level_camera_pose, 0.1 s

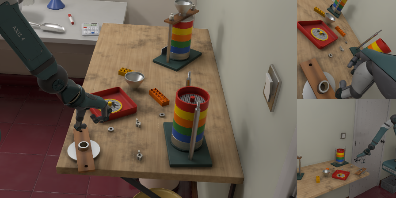R -128 716 915, 0 100 0, 83 0 56, 27, tips 16 18 106, 16 76 108, 6 43 74. Base. Camera 815, 3 55 83, 100 -5 0
R468679479500600500583500556027t500500500i500500500m500500500 B500500500

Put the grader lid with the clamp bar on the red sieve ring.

R462685478500600500582500557027
